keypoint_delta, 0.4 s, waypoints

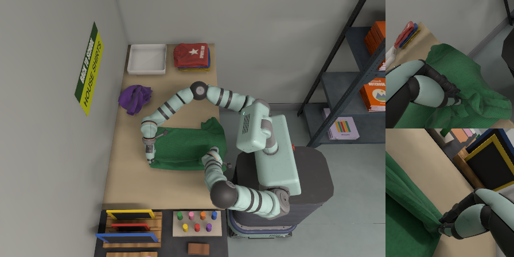R -224 1292 592, -5 100 1, -6 0 -100, 0, tips 12 31 105, 18 41 105, 6 40 106. L 97 1281 597, 8 100 -1, -3 0 -100, 0, tips 12 -32 106, 19 -43 106, 3 -46 105. Base. Camera 2129, -1 86 52, 100 1 0

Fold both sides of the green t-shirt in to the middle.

R500510503501500504501500495t503525490i498484492m498491495 L500516504501499500501499500t503473489i497516493m500505498 B500500500
